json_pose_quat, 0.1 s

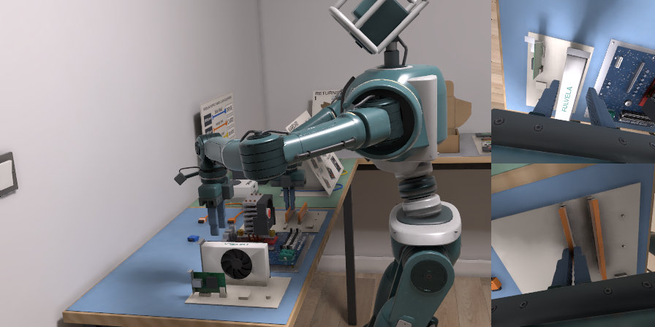R 379 -307 40, 0 0 -100, -100 1 0, 5. L 455 215 149, 0 -1 -100, -2 -100 1, 44. Base. Camera -23 1584 638, 27 -94 -22, -96 -26 -8
{"right": {"position": [0.379, -0.307, 0.040], "rotation": [0.000, 0.704, -0.710, 0.001], "gripper": 0.005}, "left": {"position": [0.455, 0.215, 0.149], "rotation": [0.006, 1.000, -0.009, 0.000], "gripper": 0.044}, "base": [0.000, 0.000, 0.000]}

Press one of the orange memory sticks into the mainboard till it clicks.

{"right": {"position": [0.379, -0.307, 0.041], "gripper": 0.000}, "left": {"position": [0.469, 0.266, 0.135], "rotation": [0.006, 1.000, -0.008, 0.000], "gripper": 0.029}}
